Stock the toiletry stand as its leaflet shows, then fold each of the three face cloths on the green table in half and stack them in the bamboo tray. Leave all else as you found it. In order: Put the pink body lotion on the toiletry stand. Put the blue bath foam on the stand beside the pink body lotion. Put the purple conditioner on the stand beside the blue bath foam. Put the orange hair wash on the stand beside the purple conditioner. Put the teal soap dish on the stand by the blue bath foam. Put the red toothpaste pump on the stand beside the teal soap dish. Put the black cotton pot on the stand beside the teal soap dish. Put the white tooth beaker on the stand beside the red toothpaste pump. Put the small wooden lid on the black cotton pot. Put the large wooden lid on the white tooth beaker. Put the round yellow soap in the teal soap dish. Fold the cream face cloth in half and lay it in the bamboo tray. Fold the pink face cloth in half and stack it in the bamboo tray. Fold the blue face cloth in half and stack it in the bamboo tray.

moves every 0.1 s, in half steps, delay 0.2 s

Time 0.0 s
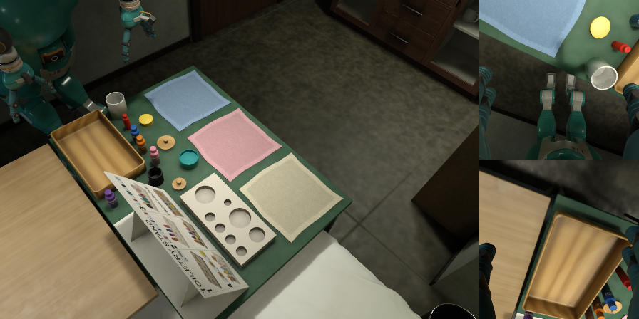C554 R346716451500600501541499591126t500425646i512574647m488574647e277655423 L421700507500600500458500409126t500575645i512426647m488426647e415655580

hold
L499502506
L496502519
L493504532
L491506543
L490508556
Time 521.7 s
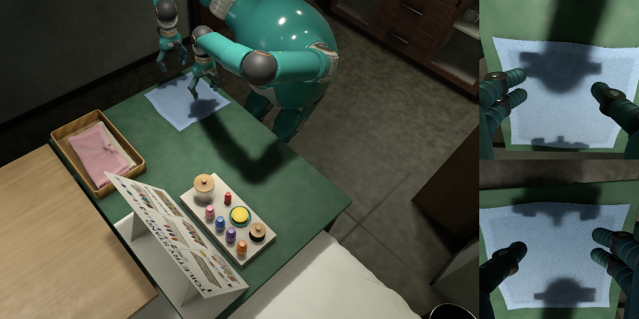C554 R445741532500600500574500567065t500458646i512541647m488541647e424670603 L479740497500600500424500435065t500542646i512460647m488459647e520661438

R495540497 L491538490
R495544497 L491542488
R495546497 L491546490
R495546497500500502500 L492546492
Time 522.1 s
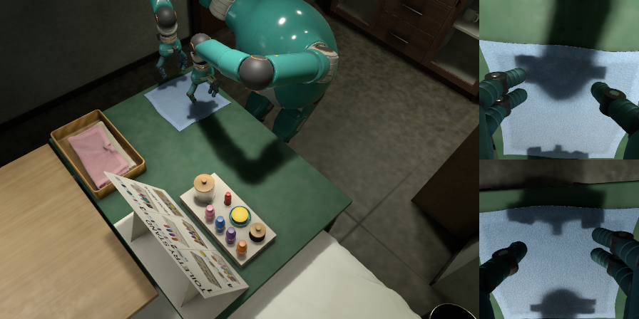C554 R445749531501600500574500567065t500458646i512541647m488541647e423672601 L477748496500600500424500435065t500542646i512460647m488459647e518666437

R495544497 L492544494
R498538498 L497538495
R498532500 L500532498
R500522500 L500522500
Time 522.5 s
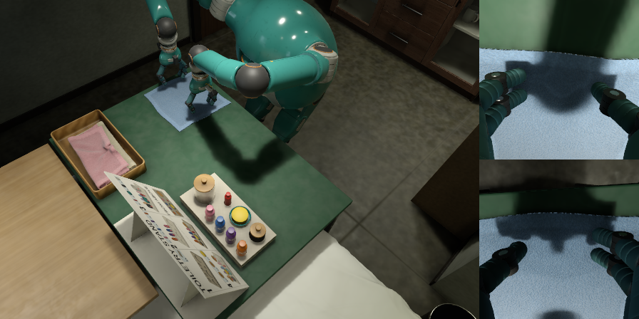C554 R444758531500600500574500567065t500458646i512541647m488541647e421675598 L476757494500600500424500435065t500542646i512460647m488459647e516672437

R500514500 L500516500
R500508500 L500508500
Rm500500499
hold
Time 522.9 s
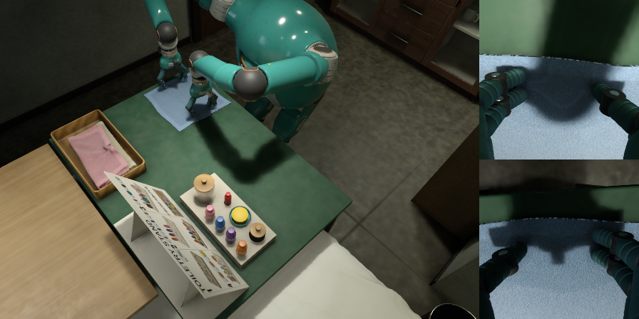C554 R444762531500600500574500567065t500458646i512541647m488541647e420676597 L476761494500600500424500435065t500542646i512460647m488459647e515674437

Rt500499500
hold
L500502500i500499500
R500504500 L500506500
Ri500501500m500500501
hold
Rm500501501
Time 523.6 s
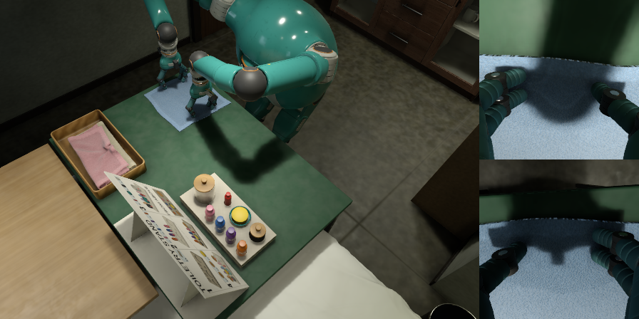C554 R444762531500600500574500568065t500458645i512541646m488541647e420676596 L476761494500600500424500435065t500542646i512460647m488459647e515674437

Lt500501500
Rt500504500i500496500m500496500 Lt500496500i500504500m500504500
Rt500505500i500495500m500495500 Lt500495500i500505500m500505500
hold
R500504500t500505500i500495500m500495500 L498504498t500495500i500505500m500505500
Rt500505500i500495500m500495500 L498504498t500495500i500505500m500505500
Rt500505500 Lt500495500
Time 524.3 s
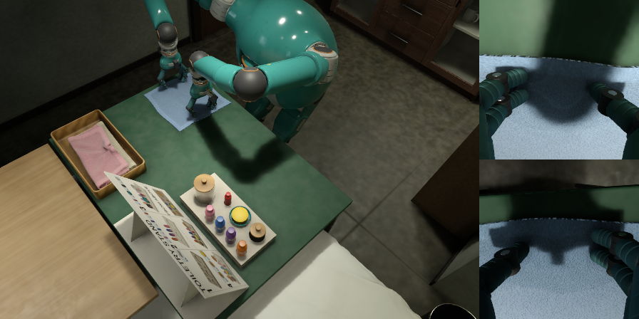C554 R444762531500600500574500568061t500461646i512539646m488539647e420676596 L476761494500600501424501435060t500539646i512461647m488461647e515674437

Rt500505500i500499500m500495500 Lt500495500m500505500
Rt500505500 Lt500495500i500505500m500505500
Rt500505500 Lt500494500m500505500
Rt500506500m500499500 Li500505500m500505500
Rt500506500i500499500 Lt500494500i500505500m500505500
